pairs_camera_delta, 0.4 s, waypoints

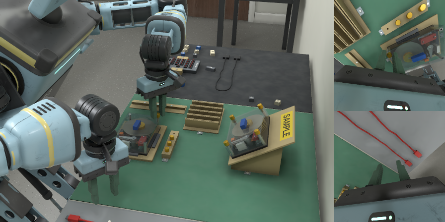R -140 187 1040, 1 86 51, -81 30 -50, 39. L -27 6 1358, 0 86 51, -82 29 -48, 19. Base. Camera 765, 0 -86 -51

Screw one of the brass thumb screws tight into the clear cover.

R: position x=+0 y=+0 z=+0 rotation rx=+0.0 ry=-0.5 rz=-0.3 | L: position x=+0 y=+0 z=+0 rotation rx=-0.2 ry=-45.2 rz=-27.0 | base forward=+1 left=+0 turn_left=+0.0
